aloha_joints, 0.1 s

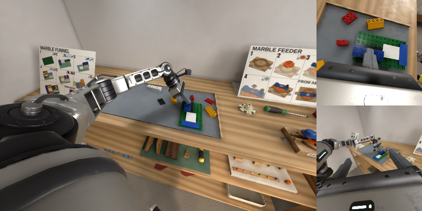R joints 26 41 18 116 -58 85 -32, 370 -212 1134, 18 98 -10, 98 -18 1, 110. L joints 57 51 -53 71 -79 67 -57, 571 274 853, 30 -59 -75, -89 -45 0, 0. Torso joints 355. Base. Head 43 40. Camera 102 57 1238, 56 52 -64, 68 -74 0
[0.990, 0.884, -0.933, 1.233, -1.380, 1.165, -0.994, 0.00, 0.460, 0.714, 0.319, 2.018, -1.007, 1.486, -0.561, 1.00, 0.355, 0.000, 0.000, 0.000, 0.744, 0.701]

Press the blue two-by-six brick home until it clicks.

[0.982, 0.868, -0.949, 1.210, -1.397, 1.161, -1.000, 0.00, 0.464, 0.714, 0.312, 2.014, -1.010, 1.485, -0.562, 1.00, 0.355, 0.000, 0.000, 0.000, 0.742, 0.700]
